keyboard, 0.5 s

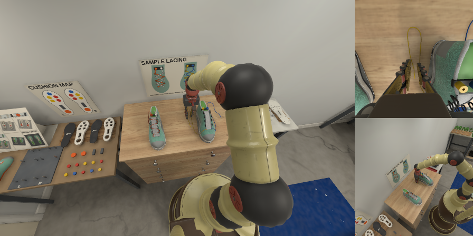R 85 728 541, 0 100 0, 99 0 16, 18. Camera 1730, 0 82 58, 100 -1 0

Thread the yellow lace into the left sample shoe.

> f6 s4
